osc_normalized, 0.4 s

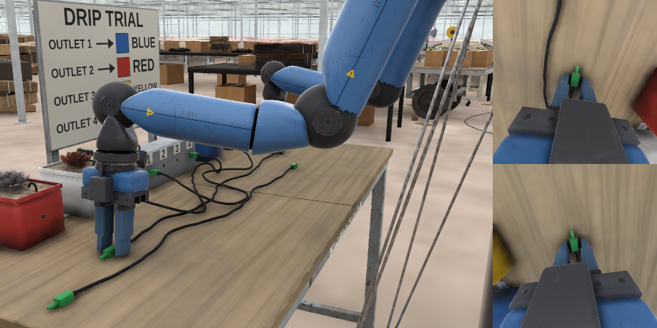R 506 -363 814, 0 -14 -99, -100 0 0, 25. L 502 398 815, 0 14 -99, 100 1 0, 25. Base. Camera 11 992 1144, 39 -89 -25, -92 -40 1

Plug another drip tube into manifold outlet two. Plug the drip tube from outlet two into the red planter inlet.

[0.001, 0.000, -0.004, 0.000, 0.000, 0.000, 1.00, 0.001, 0.000, -0.001, 0.000, 0.001, 0.007, 1.00, 0.000, 0.000, 0.000]
